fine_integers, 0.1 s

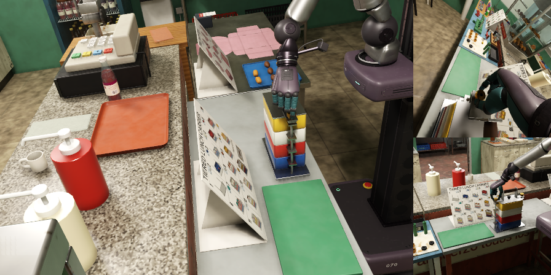R 438 282 252, 0 0 -100, 27 96 0, 11, tips 16 28 124, 16 64 125, 7 43 71, -10 40 64, -21 40 57. Base. Camera 689 1254 872, 1 -83 -56, -99 7 -13
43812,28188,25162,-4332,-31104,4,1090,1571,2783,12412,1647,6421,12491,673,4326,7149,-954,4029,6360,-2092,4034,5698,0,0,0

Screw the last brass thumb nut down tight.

43876,28141,25172,-4355,-31108,3,1160,1707,2534,12413,1516,6666,12492,671,4322,7110,-958,4029,6375,-2105,4037,5654,-13,-5,-1
